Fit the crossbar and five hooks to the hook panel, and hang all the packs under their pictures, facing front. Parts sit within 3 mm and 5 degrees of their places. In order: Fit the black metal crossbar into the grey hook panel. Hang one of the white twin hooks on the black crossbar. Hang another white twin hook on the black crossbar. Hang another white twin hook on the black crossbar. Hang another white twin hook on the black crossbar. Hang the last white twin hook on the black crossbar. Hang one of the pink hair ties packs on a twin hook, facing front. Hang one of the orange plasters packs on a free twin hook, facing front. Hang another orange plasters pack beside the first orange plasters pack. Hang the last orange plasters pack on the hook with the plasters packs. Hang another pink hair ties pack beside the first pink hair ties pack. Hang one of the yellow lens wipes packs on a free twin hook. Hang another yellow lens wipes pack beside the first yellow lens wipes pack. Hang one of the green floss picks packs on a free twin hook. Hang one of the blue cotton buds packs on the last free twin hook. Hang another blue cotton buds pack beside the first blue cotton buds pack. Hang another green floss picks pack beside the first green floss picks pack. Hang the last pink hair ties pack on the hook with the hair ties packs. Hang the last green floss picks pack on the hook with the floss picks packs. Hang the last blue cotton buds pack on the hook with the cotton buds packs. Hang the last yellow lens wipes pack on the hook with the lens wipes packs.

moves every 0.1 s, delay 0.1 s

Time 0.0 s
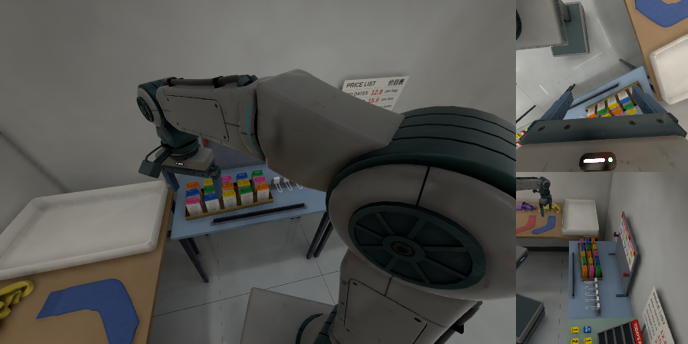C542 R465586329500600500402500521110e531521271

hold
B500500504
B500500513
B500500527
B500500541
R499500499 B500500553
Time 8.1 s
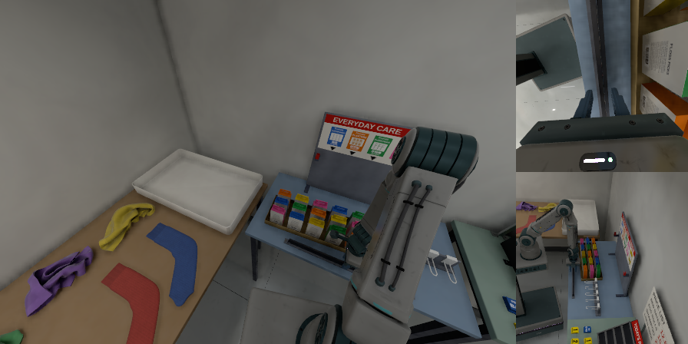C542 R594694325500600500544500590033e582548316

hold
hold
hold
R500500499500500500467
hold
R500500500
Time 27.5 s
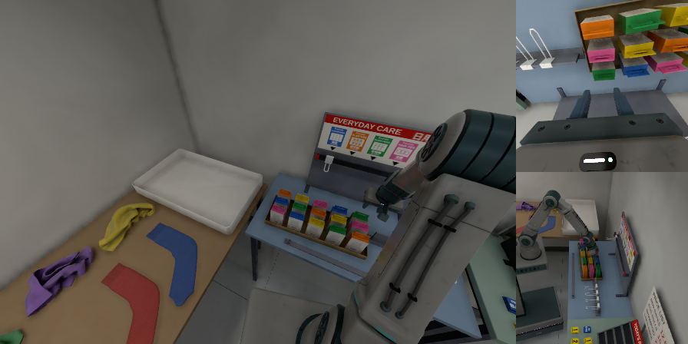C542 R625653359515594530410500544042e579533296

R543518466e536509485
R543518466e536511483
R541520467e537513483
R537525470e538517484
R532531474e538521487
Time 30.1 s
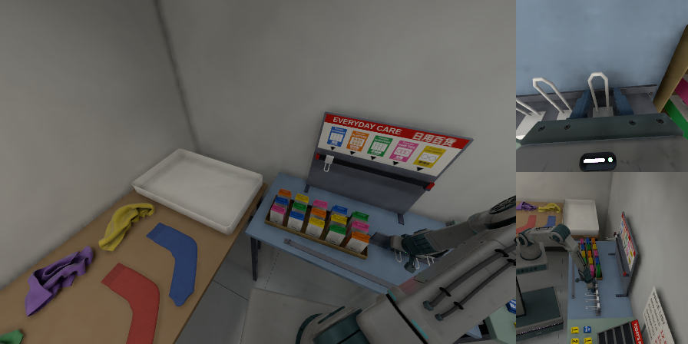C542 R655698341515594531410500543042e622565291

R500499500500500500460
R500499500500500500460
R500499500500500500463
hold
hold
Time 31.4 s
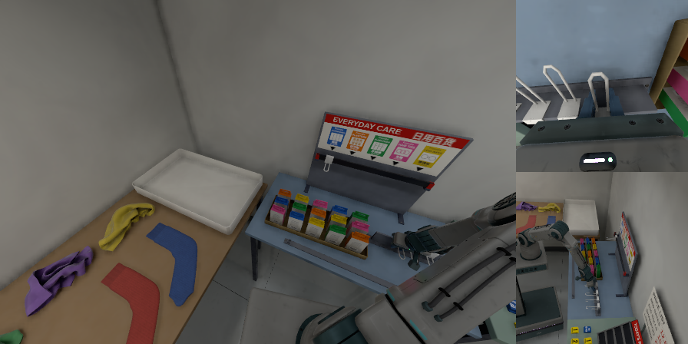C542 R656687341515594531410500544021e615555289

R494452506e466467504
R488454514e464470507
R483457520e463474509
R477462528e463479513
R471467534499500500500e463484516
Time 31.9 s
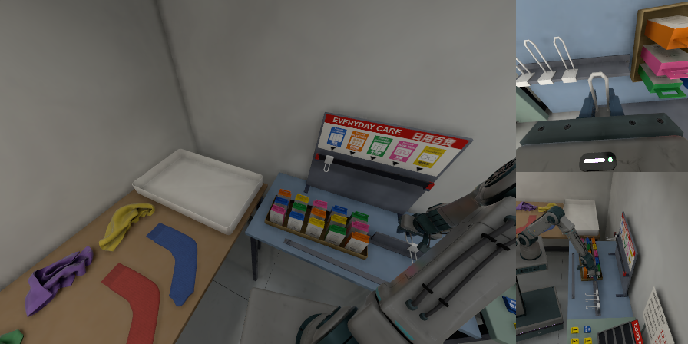C542 R650663347515594531410500544021e597540293

R468472538
R466475540
R466476540
R466476540
R466476540
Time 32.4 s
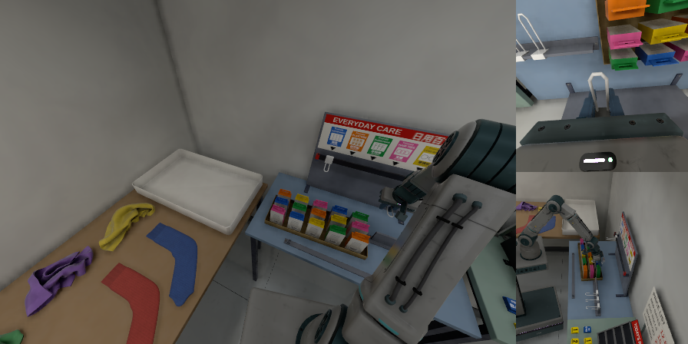C542 R635650365515594530410500544021e582536300

R465477541
R465476541
R466476541
R468477541
R471479542
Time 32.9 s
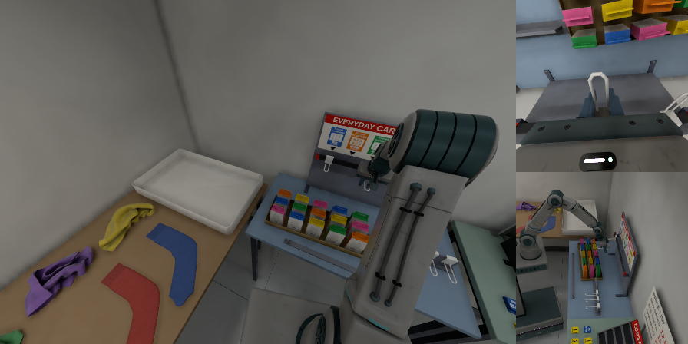C542 R617638387515594530410500544021e568535307

R482483544
R494489545
R504495536
R507499524
R505499511
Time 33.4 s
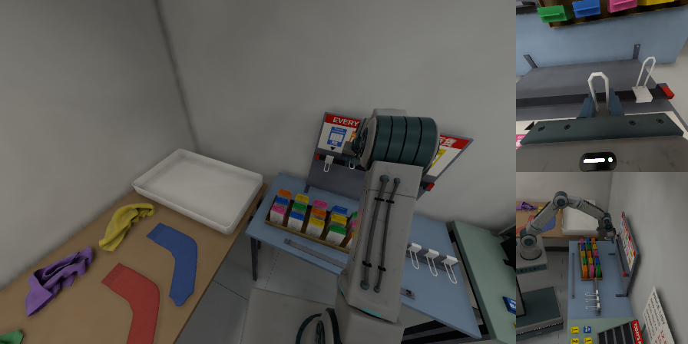C542 R609630408515594530410500544021e564543318

R502500504500500500500
hold
hold
R500506501
R501513502
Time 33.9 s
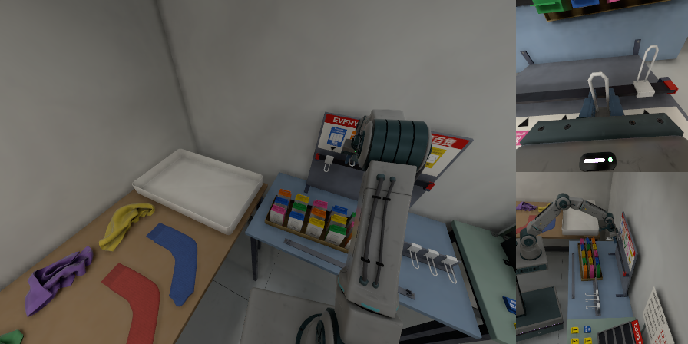C542 R611630411515594530410500544021e565545320

R501519503
R501518502501500500500
R501516502
R501514502
R501513501
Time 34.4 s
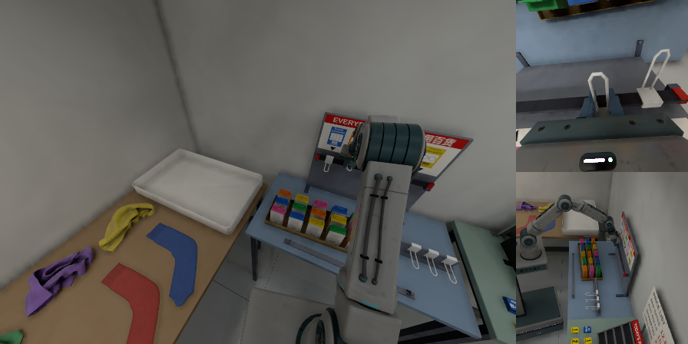C542 R611638413515594530410500544021e566548323

R501512500
R500512500
R500512500
R500511499
R500509499
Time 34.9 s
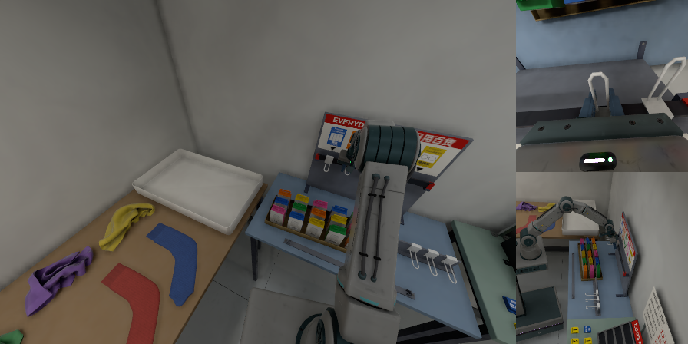C542 R611646413515594530410500544021e567551326

R500506499
hold
hold
hold
hold
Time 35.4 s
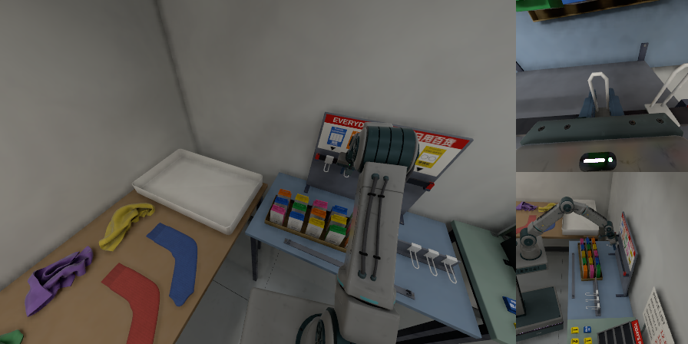C542 R611648413515594530410500544021e568552326

R500500500500500500521
hold
hold
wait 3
R497492495
R495482489
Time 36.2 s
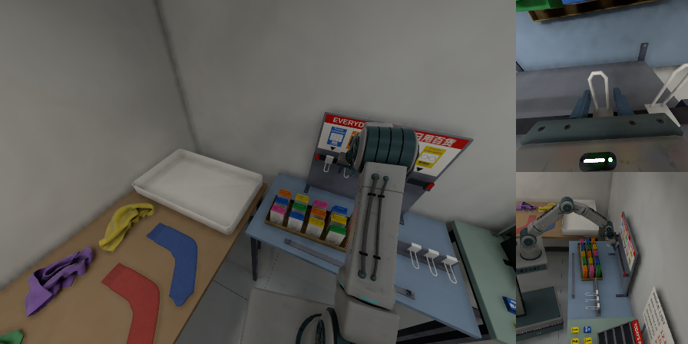C542 R611648413515594530410500544042e567551325

R492472482
R489468476
R485472469
R482480461
R486493454
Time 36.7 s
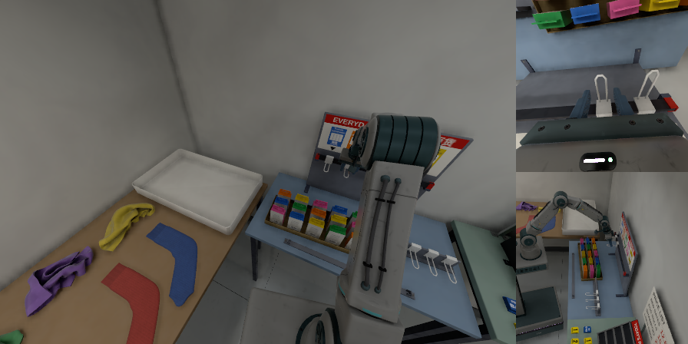C542 R605634401515594531410500544042e561537311

R495503450
R512511454
R528516461
R538519465
R540519466
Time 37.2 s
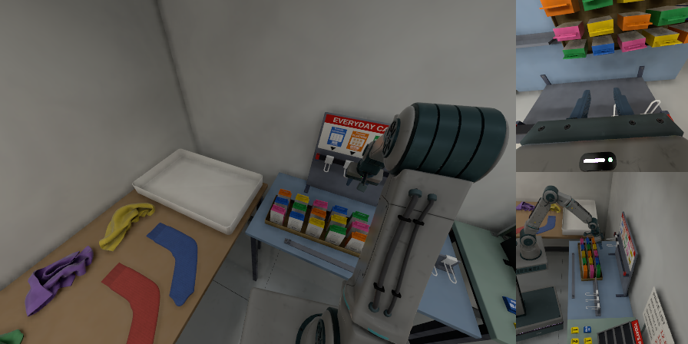C542 R608637380515594531410500544042e563530301

R540519466
R540519467
R540519467
R540518467
R539518467
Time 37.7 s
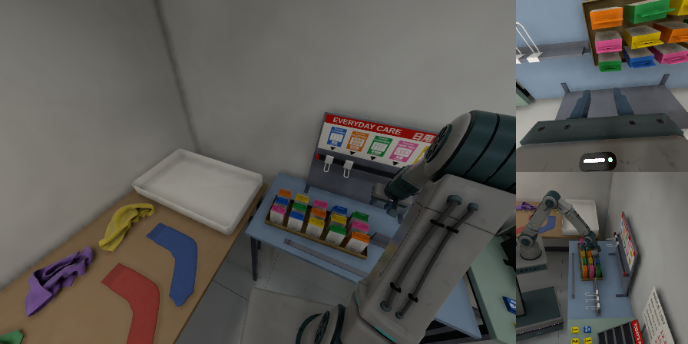C542 R631648360515594531410500544042e581533295

R540519467
R540519467
R540519467
R539519467
R538521468
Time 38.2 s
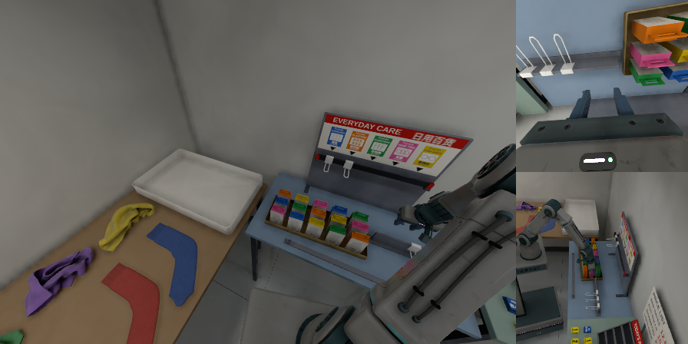C542 R650657345514594530410500544042e595538289

R534526472
R528533477
R519538483
R511540490
R505533495
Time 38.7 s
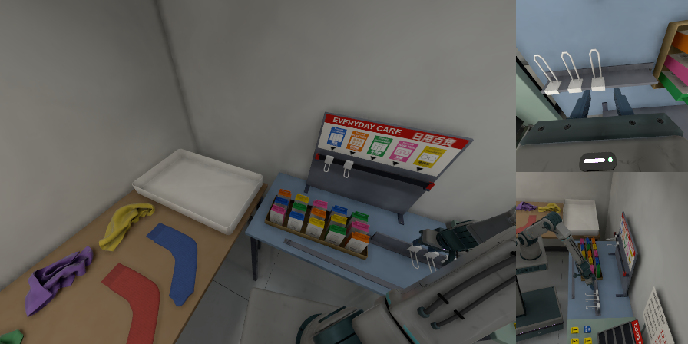C542 R665672331514594530410500543042e612548282

R501523499
R500511500
hold
hold
hold
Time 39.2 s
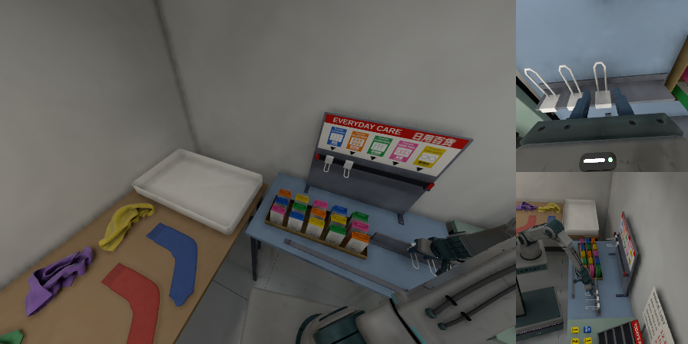C542 R667683330515594530410500544042e619556282

hold
R501507502
R502514505
R502519506
R502519506
R502520506
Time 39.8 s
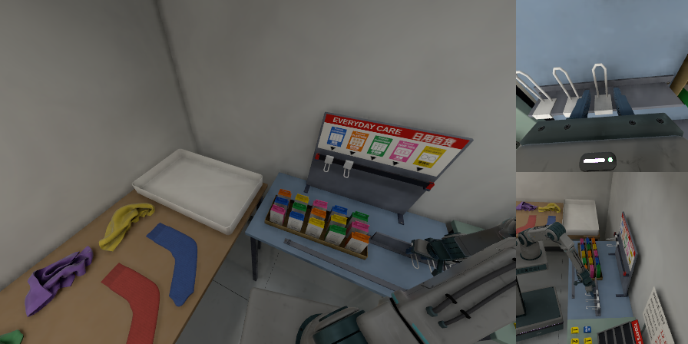C542 R668690332514594530410500544042e622561284

R503519506
R502517505
R502514504
R501508502
hold
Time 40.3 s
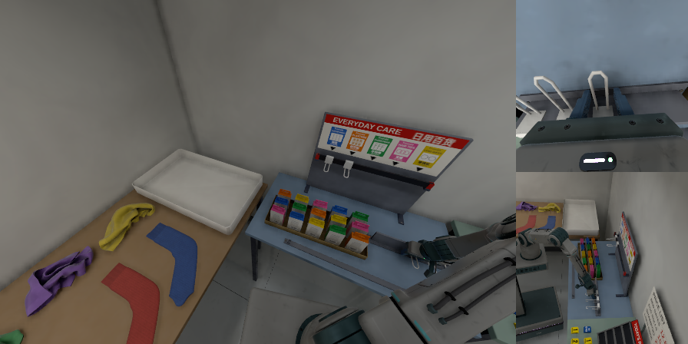C542 R669698334514594530410500543042e625567286

hold
R500499500501500500460
R500500500501500500460
R500500500500500500469
hold
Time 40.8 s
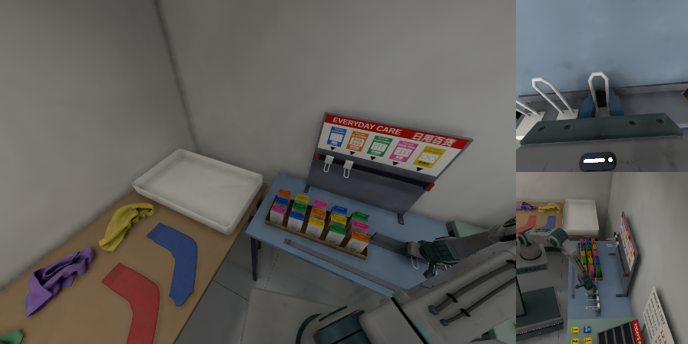C542 R669698334515594531410500544021e626568286

hold
hold
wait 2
R500490500
R500479500
R500466500e482474502
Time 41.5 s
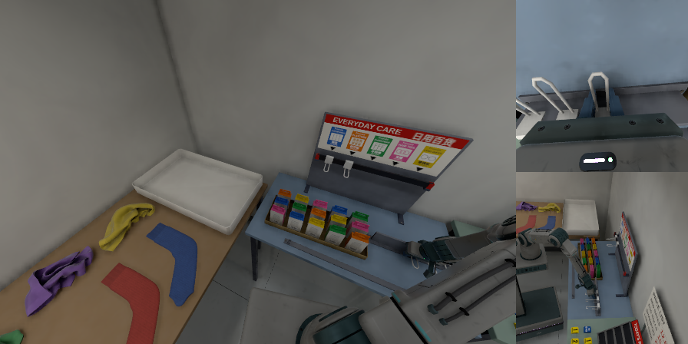C542 R669696334514594531410500544021e625567285

R499459501
R499454503
R496453505
R491455511
R486457518
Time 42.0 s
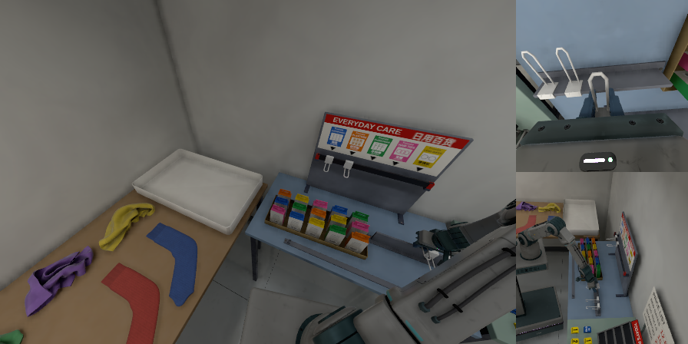C542 R668673336515594531410500544021e611549287

R481461525
R477465531
R472470536
R470474538
R469475539
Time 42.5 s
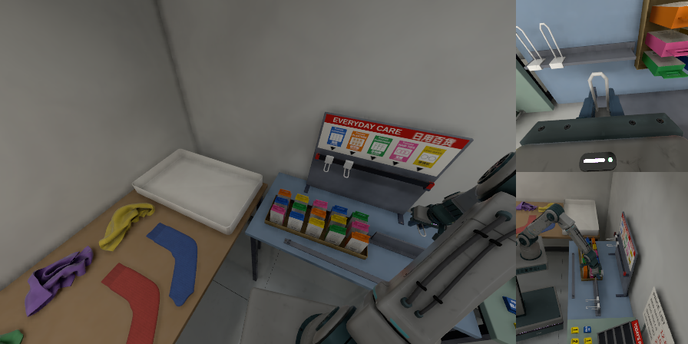C542 R658656349515594531410500544021e598541292

R470475539
R470475540
R470475540499500500500
R469476539
R469476539
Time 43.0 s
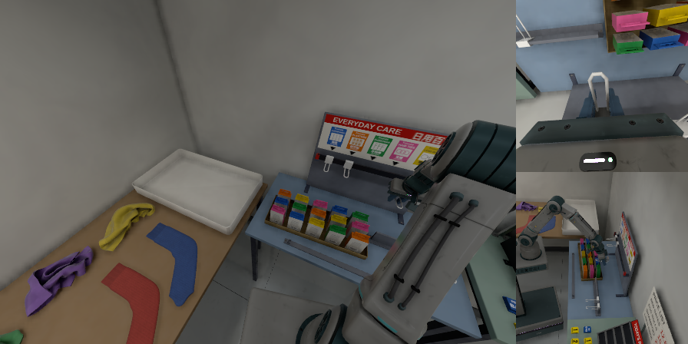C542 R640641372515594530410500544021e580537303

R471476540
R476477542
R486484544
R497490543
R505496534
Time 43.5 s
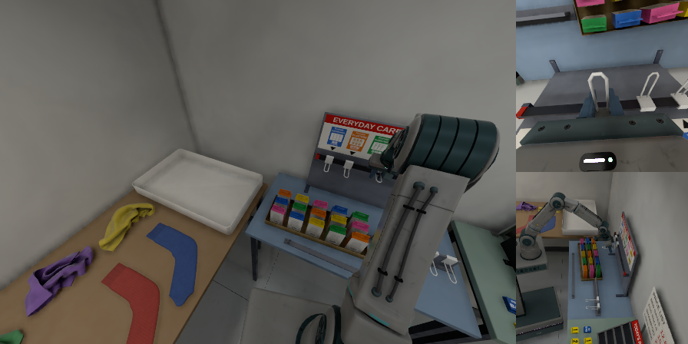C542 R629631391515594530410500544021e574539310

R507499523
R505500510
R502499503
hold
hold
